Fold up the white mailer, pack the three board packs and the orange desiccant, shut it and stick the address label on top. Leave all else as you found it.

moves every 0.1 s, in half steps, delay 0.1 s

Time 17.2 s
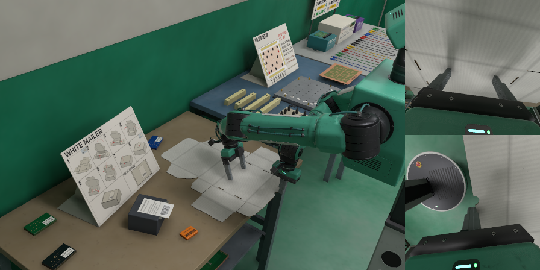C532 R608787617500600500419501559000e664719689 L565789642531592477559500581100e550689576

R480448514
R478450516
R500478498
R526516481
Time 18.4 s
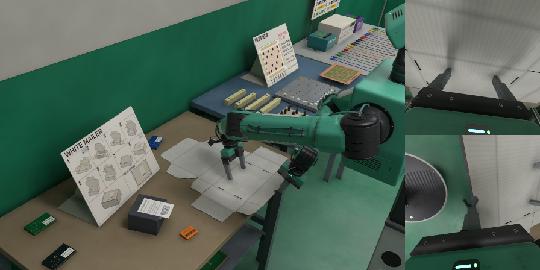C532 R606786617472594520424466555000e664721688 L565789642531592478558500581100e550689575

R458458529
R443452540500500500500
R432464548e477456525
R434484549
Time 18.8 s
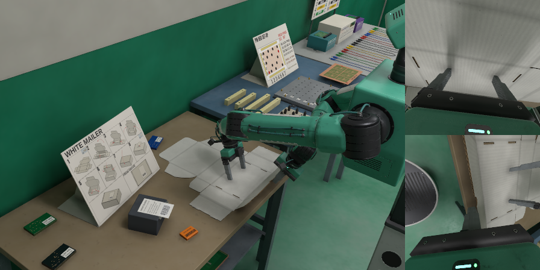C532 R598777623467591523426459553000e662717690 L565789642531592478559500581100e550689576

R443504544502500502500
R449518536504500504500
R462530528505500505500
R473534521505502507500
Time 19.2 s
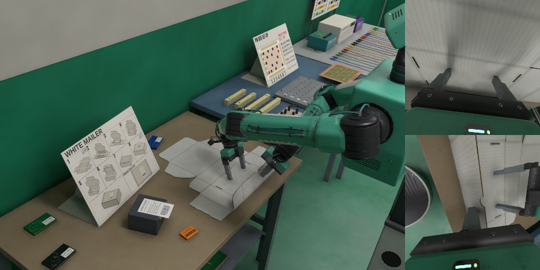C532 R587778631465590525427457553000e659712692 L565789642531592477559500581100e550689575

R476528519505500507500
R476516519505500507500
R482506514
R489502509
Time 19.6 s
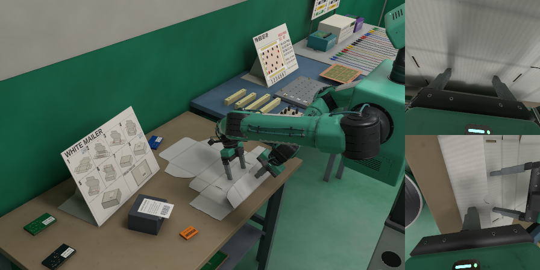C532 R582782634461588528429452551000e659714691 L565789642531592478559500581100e550689575

R504494496
R522482486498500498500
R540470472e502494504
R557470464
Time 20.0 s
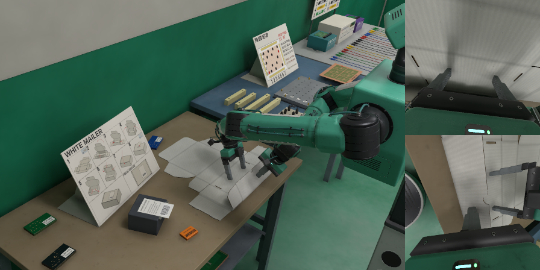C532 R585780633461588527429453552000e659714692 L565789642531592477559500581100e550689575

R576490473502500500500
R592518491502500502500
R588526526502502504500
R576522559e579480544
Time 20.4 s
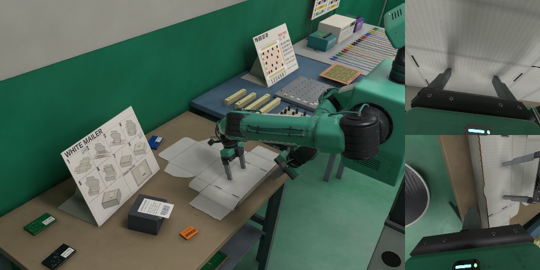C532 R602780629460587528429451551000e666716693 L565789642531592477559500581100e550688576

R563518580502500500500e580460552
R554516589e583454550
R548514586e583454544
R545514578e576456535
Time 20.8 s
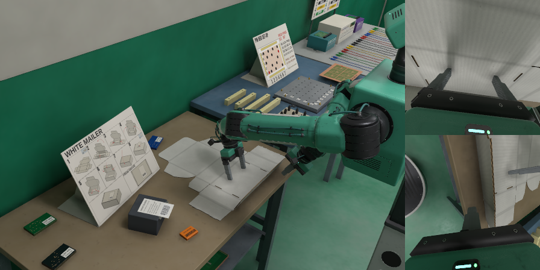C532 R615784647459587529430450551000e684709703 L565789642531592477559500581100e550688575

R530508550e548470520
R514502522
R502500504
hold
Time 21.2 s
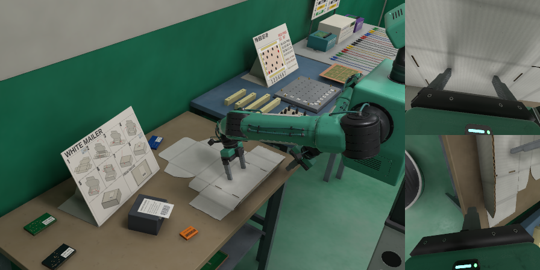C532 R620785656459587529430450551000e695703708 L565789642531592477559500581100e550688575

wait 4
R498498498
hold
hold
hold
R467496522
R439492543500498500512
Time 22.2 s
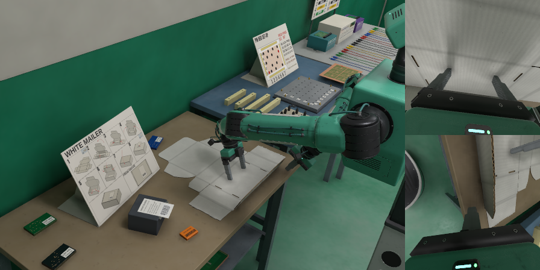C532 R620786656460587529430450551000e695703708 L565789642531592477559500581100e550688575

R444488528
R470488498498500498534
R480488480495500493500e464494500
R479490471493500489533
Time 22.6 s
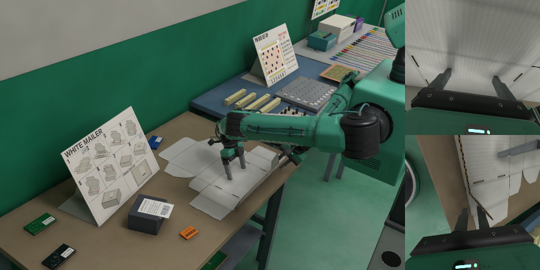C532 R610784661460587528429451551033e690700709 L565789642531592477559500581100e550688575

R476492463491500487500
R477496457491500487519
R472498450491500489500
R468498448493500491500
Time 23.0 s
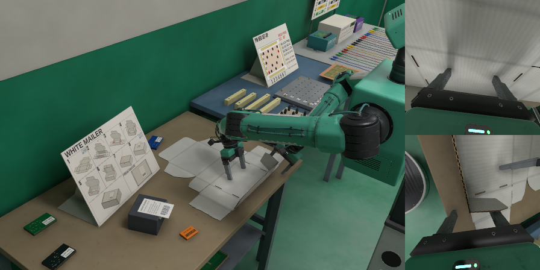C532 R605782654468592523425461554080e681701707 L565789642531592477559500581100e550689575

R470498448
R473498455500498498460
R485498472500498500460
R495498489500500500460
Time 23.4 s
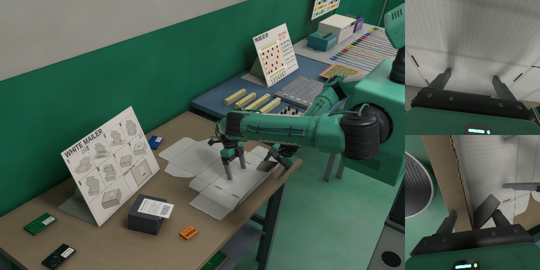C532 R599782644472594520424466554067e670705702 L565789642531592477559500581100e550688575

R502500498500500500463
R502500500
hold
R502500500500500500497
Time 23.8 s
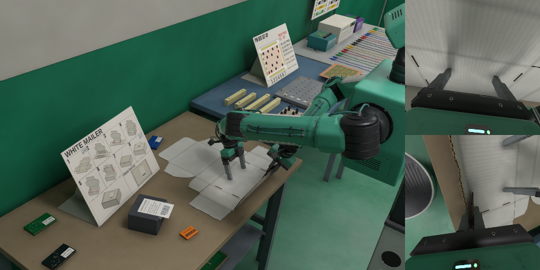C532 R598782643472594520423466554009e669705702 L565789642531592477559500581100e550688575

hold
R502500500500500500540
R502500502500500498540
R504500504500500498540
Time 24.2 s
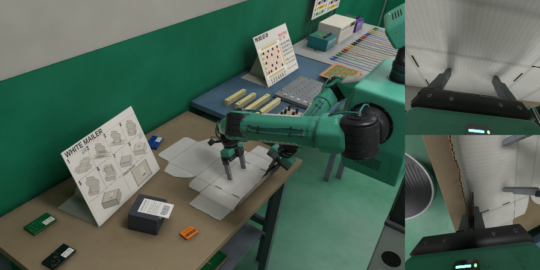C532 R598782643472594520424465555019e670705702 L565789642531592477559500581100e550689575

R510498515498500498539e509484511
R519496528495500493500
R529496548489500487500
R533500560488498482500
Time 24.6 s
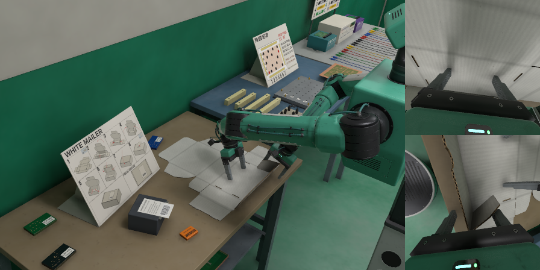C532 R600782647474595518423469555080e672702704 L565789642531592477559500581100e550688575

R516502572491500487500
R495506578495504493500 L502508496
R473506573494528497500 L494496503
R458506566490556499510 L481486508502498502495
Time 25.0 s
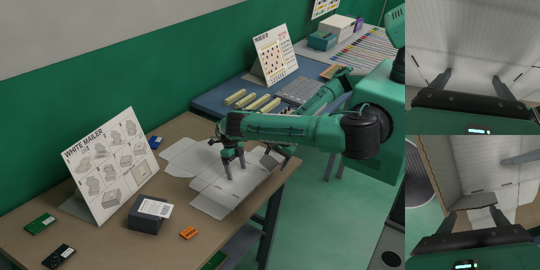C532 R604783662483598512421479558079e680695709 L565789642531592477559500581100e550689575

R446506552488574499500e473512489 L473486489512498518500e470464480
R437504543486582498500e458516483 L475494459522500535500
R429500536486586498500 L477498441529500542500
R430500534486586496500 L479498439530500540500e453450440
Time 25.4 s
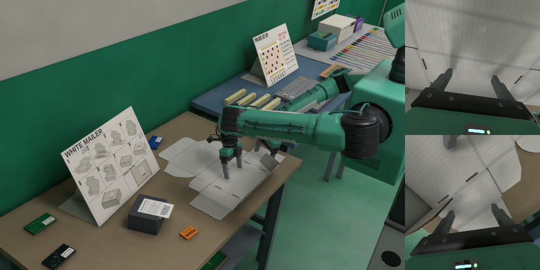C532 R592784675490599509459488591089e676697708 L560787640519597485558501581095e544681571

R430502534486586496500 L481498443530500540500e461478435
R430504534486586498500 L482500450528500538500e470504434
R432502532486582500500 L490512469518500522500e487520460
R438500529488572501500 L497522488
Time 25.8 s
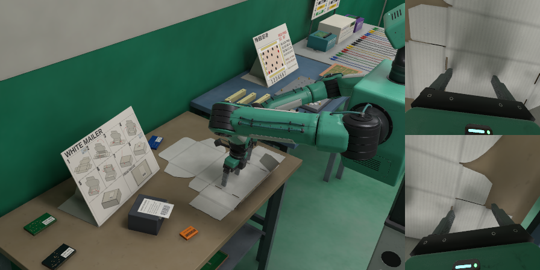C532 R577785682497600501523499597089e666703702 L556787628489599507558500582095e535674556

R459502519492546499500 L500520498500500502500
R483502510498522500500 L500514500
hold
hold
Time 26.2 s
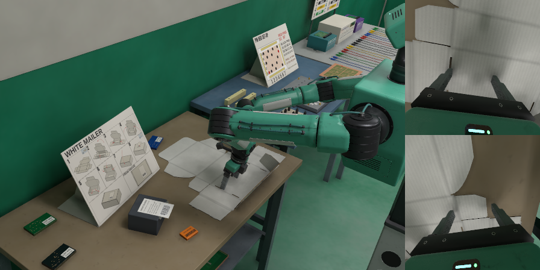C532 R567785687497600496558505582089e659705697 L555789627486598510558500582095e534676555

hold
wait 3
R500498502
hold
hold
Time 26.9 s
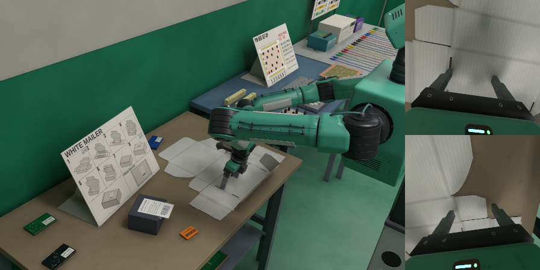C532 R567785687497600496558505582089e659705697 L555789627486599510558500582095e534676555

hold
R500508496498500500500
R501514494
R499516494
R495512493
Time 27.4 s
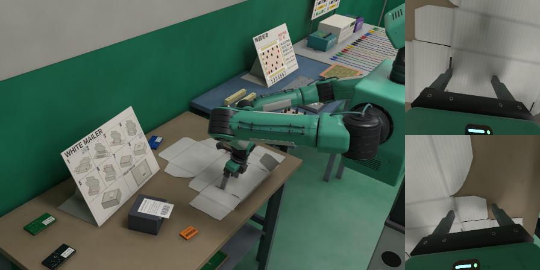C532 R567787687497600495558506581089e658706697 L555789627486599510558500582095e534676555

R493506489
R490502485
R490500483
R491496487
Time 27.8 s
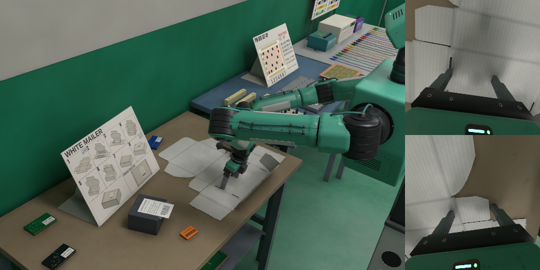C532 R566788685497600496558505581090e657706695 L555789627486599510558500582095e534676555

R495490491
R495480489
R493468487
R490458485e493480507
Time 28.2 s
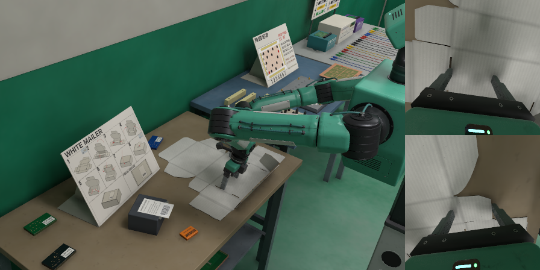C532 R566787685498600496558504581091e656706695 L555789627486599510558500582095e534676555

R485448476 L500514500
R483450476
R502482498
R521518527
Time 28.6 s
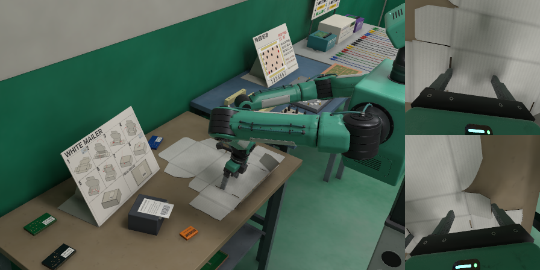C532 R564777682498600496558504581090e655702697 L555789627486599510557500582095e534676555

R523546531496500504500
R511556513491500505500
R497534492489500507500
R488502480487500511500
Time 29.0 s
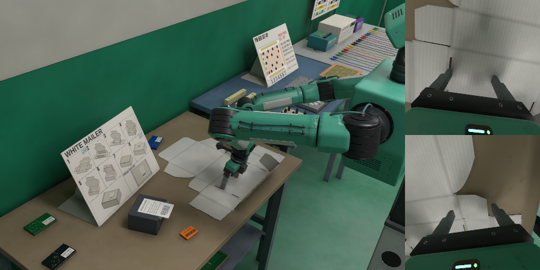C532 R567785686496600493558509581089e659705697 L555789627486599510557500582095e534676555

R488476482484500512500
R491466487485500510500
R488460482487500511500e507492509
R485460476489500509500e501490508
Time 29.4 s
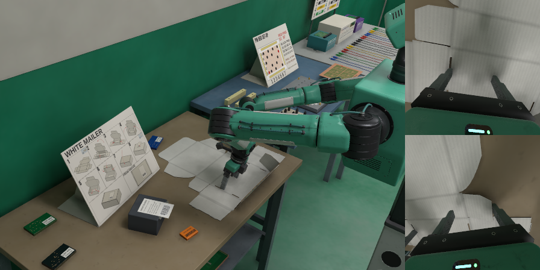C532 R565782683488598482557521580090e662706698 L555789627486599510557500582095e534676555

R481464472493500505500
R476468465
R472476460504500496500
R469488456511500491480
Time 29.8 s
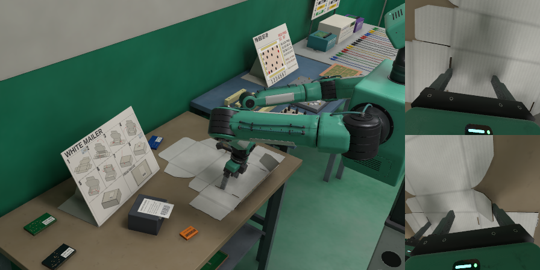C532 R561774678484596478556527578090e661704699 L555789627486599510557500582095e534676555

R467512454516500488500
R469532456518500488460
R474546461518498488475
R480552467515498490485
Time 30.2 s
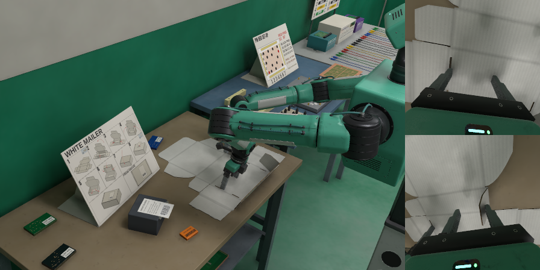C532 R554776669492599488558514580049e649704692 L555789627486599510557500582095e534676555

R486548478509500495500
R493536487
R498518496e489502489
R502504500 L500506498500502502500
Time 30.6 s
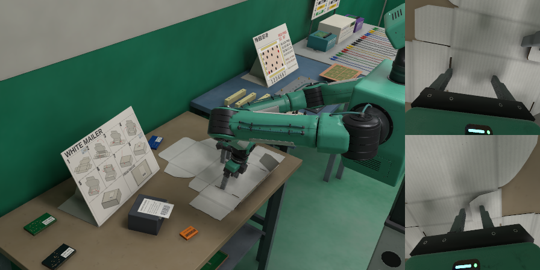C532 R551786664497600495558506581034e642707684 L555789627486599510557500582095e534676555

R511478513500500500500 L498470484498510504500
R521448529 L498424468495522507500
R533436542500500502503 L499392460492542515500e476432461
R547448544500500502503 L504394452487560523460e480430461
